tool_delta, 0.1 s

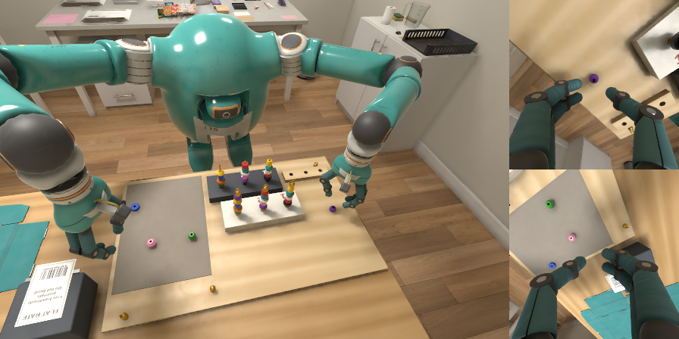R -250 449 226, 0 100 0, -23 0 -97, 22, tips 0 -21 146, 12 19 147, -12 19 147. L 255 545 409, 1 100 1, -86 1 51, 34, tips 0 26 145, 12 -25 146, -12 -25 147. Base. Camera 622, 4 74 67, 100 -5 0

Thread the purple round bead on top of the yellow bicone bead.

R500500500t500500500i500500500m500500500 L500500515500500500501t500500500i500500500m500500500
